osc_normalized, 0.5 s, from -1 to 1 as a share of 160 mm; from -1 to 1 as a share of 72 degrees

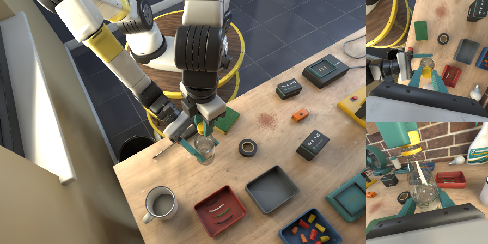R 528 237 82, 39 82 -42, 90 -43 0, 59. L 520 224 221, 0 0 -100, 66 75 0, 30. Camera 811 303 745, -47 -22 -85, -26 96 -11

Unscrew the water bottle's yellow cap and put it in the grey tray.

[0.000, 0.000, 0.000, 0.000, 0.000, 0.000, 0.11, 0.005, -0.002, 0.071, 0.002, 0.001, 0.106, 0.98]
